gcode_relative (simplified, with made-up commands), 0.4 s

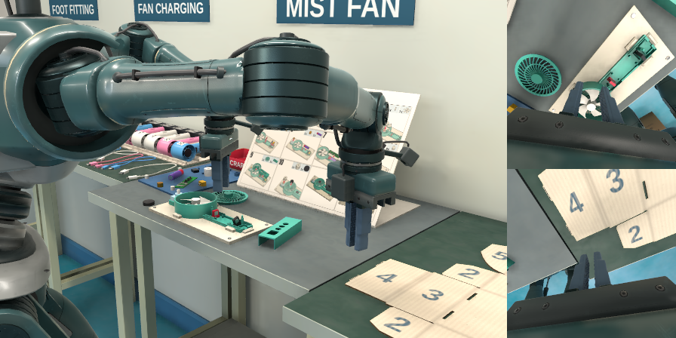R 439 -339 98, 0 0 -100, 3 -100 0, 10. L 415 108 76, 0 0 -100, -75 -67 0, 29. Base. Camera -109 -980 452, 47 84 -27, 87 -49 0

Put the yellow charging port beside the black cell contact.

T2 G91 G1 X5.8 Y30.3 Z0.9 A0.3 B-0.1 C-15.9 S29.4
